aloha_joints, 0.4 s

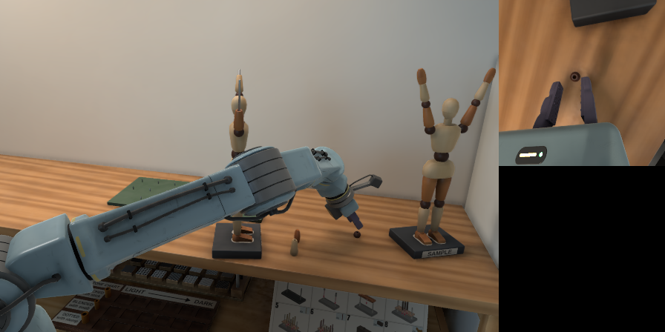R joints 54 75 55 54 -106 63 -131, 681 -482 51, 28 -50 -82, -87 -50 0, 30. Torso joints 467. Camera -297 -430 541, 91 22 -34, 24 -97 2
[0.937, 1.304, 0.952, 0.948, -1.848, 1.095, -2.287, 0.42, 0.467]

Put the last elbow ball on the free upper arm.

[0.912, 1.353, 0.941, 0.872, -1.837, 1.072, -2.314, 0.42, 0.467]
